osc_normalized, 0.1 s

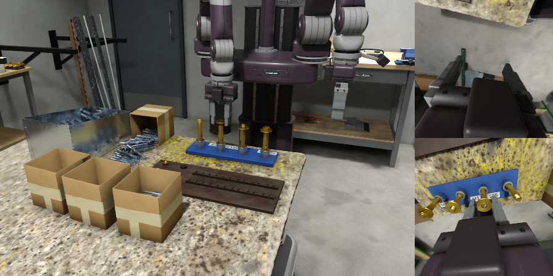R 348 -45 124, 0 -2 -100, 1 -100 2, 35. L 388 305 215, 0 0 -100, -100 0 0, 94. Base. Camera 1328 311 509, -85 -35 -39, -37 93 -2

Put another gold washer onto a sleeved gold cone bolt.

[0.000, -0.001, -0.020, 0.000, 0.000, 0.000, 0.46, 0.000, 0.000, 0.000, 0.000, 0.000, 0.000, -1.00, 0.000, 0.000, 0.000]
